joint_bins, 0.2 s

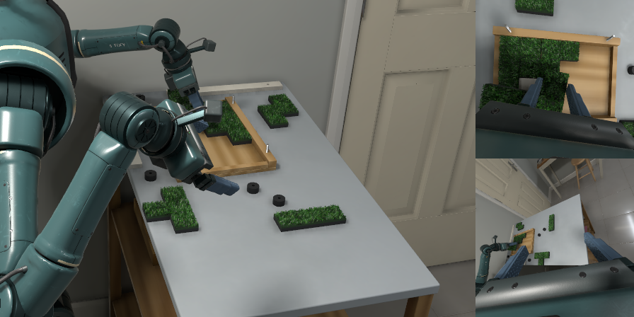R joints -14 53 59 140 -84 89 29, 332 -337 368, 70 40 -59, 18 -90 -40, 110. L joints 18 46 -20 106 -138 80 18, 495 319 87, 42 -5 -91, -13 -99 0, 47. Torso joints 466. Base. Camera 22 -1311 1001, 29 80 -53, 95 -29 7

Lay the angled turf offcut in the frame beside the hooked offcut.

128 128 128 128 128 128 128 255 120 128 130 138 116 134 154 87 128 128 128 128
